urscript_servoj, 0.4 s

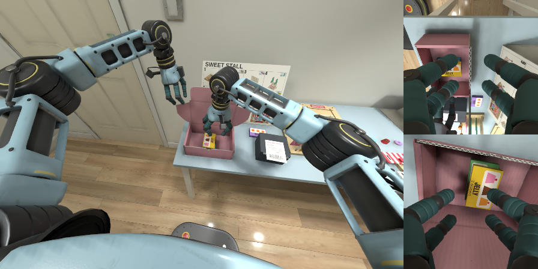R joints 80 6 -77 73 -104 97 140, 501 34 880, 2 2 -100, -26 96 2, 37, tips 19 -26 131, 19 27 131, -19 27 131, -19 -27 131. L joints 102 39 -93 73 -75 90 39, 567 205 967, 1 -18 -98, 100 8 0, 29, tips 19 23 131, 19 -23 131, -19 -23 131, -19 23 131. Torso joints 614. Base. Head 12 51. Camera 129 18 1308, 61 13 -78, 21 -98 0
servoj([1.4032, 0.0972, -1.3413, 1.2747, -1.8066, 1.6915, 2.4430]) # right
rq_move(171) # right
set_thumb([0.019, -0.026, 0.131]) # right
set_index([0.019, 0.027, 0.131]) # right
set_middle([-0.019, 0.027, 0.131]) # right
set_ring([-0.019, -0.027, 0.131]) # right
servoj([1.7785, 0.6874, -1.6306, 1.2820, -1.3022, 1.5722, 0.6819]) # left
rq_move(188) # left
set_thumb([0.019, 0.023, 0.131]) # left
set_index([0.019, -0.023, 0.131]) # left
set_middle([-0.019, -0.023, 0.131]) # left
set_ring([-0.019, 0.023, 0.131]) # left
set_torso([0.614])
set_base([0.000, 0.000, 0.0000])
set_head([0.2083, 0.8906])

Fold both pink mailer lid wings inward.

servoj([1.5114, 0.3619, -1.2227, 1.4710, -1.6528, 1.7908, 1.7828]) # right
rq_move(189) # right
set_thumb([0.019, -0.022, 0.131]) # right
set_index([0.019, 0.022, 0.131]) # right
set_middle([-0.019, 0.022, 0.131]) # right
set_ring([-0.019, -0.022, 0.130]) # right
servoj([1.7763, 0.6897, -1.6315, 1.2837, -1.3035, 1.5693, 0.6811]) # left
set_middle([-0.019, -0.024, 0.131]) # left
set_torso([0.615])
set_head([0.2068, 0.8906])
